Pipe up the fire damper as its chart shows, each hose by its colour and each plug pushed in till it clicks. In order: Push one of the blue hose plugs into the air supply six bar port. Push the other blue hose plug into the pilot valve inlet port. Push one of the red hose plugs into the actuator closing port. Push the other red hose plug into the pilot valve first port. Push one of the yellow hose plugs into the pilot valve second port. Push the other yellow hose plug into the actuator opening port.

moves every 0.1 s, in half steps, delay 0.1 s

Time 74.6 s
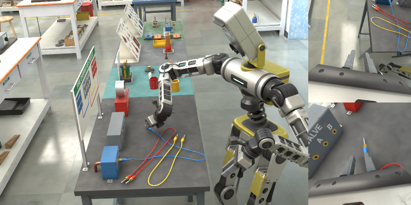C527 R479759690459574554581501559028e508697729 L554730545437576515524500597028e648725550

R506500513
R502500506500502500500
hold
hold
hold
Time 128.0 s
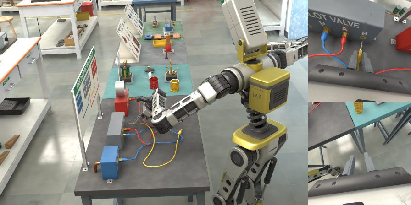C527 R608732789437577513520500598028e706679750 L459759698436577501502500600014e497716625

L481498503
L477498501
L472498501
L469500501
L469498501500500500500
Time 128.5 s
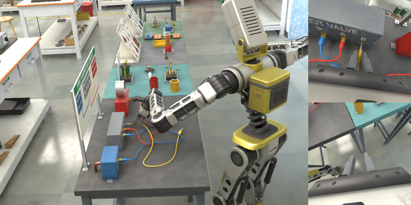C527 R608732789437577513520500598028e706679750 L452759698437578501501500600014e496716626

L466498501
L467498499
L465498499
L470498500
hold
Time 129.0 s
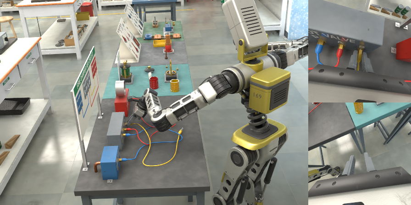C527 R608732789437577513520500598028e706679750 L448759698438579501502500600014e496715627

L492498499
L499498499
L503498500
L507498499
hold
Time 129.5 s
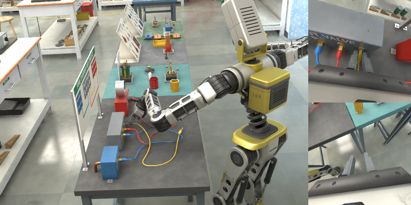C527 R607732789437577513520500598028e706679750 L448759698437578501501500600014e496715626

hold
hold
L507498499500500500514
hold
hold
hold
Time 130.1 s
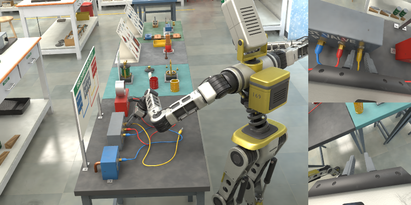C527 R608732789437577513520500598028e706679750 L449758698436577501502500600028e496715626

hold
hold
L508488501
L521474500
L539466495500504500500
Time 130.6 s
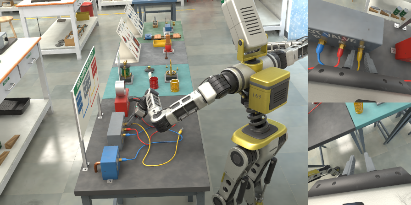C527 R608732789437577513520500598028e706679750 L450757698437577501502500600028e495715626

L553466491499512499500
L552482486499522499500
L543498489500532500500
L539506490500538500500
L540506491499538499500
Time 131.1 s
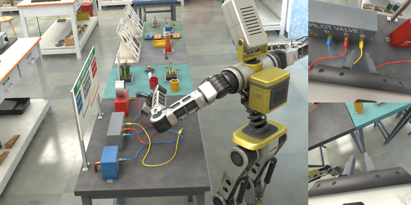C527 R608732789437577513520500598028e706679750 L462752696438577514521500598028e496709614

L540506491499538499500
L540508491499538499500
L540508488500538497500
L542506490500538497500
L542504490500538500500
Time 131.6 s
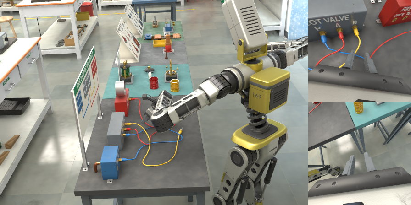C527 R608732789437577513520500598028e706679750 L473753693447578534554500584028e497699602

L542506490500538500500
L540506488499538499500
L540506488499538499500
L543506489500538500500
L543506489500538500500
